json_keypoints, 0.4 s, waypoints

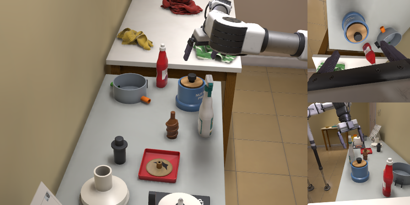R 687 -256 230, 28 -16 -95, 79 60 13, 110. Base. Camera 514 1242 989, 19 -82 -54, -97 -24 1
{"arm": {"points": [653.1, -237.2, 343.8, 635.5, -295.2, 221.5, 738.2, -217.3, 239.0]}, "base": [0.0, 0.0, 0.000]}

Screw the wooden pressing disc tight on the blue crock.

{"arm": {"points": [648.9, -234.6, 345.1, 633.5, -294.3, 223.4, 735.8, -216.2, 241.5]}}
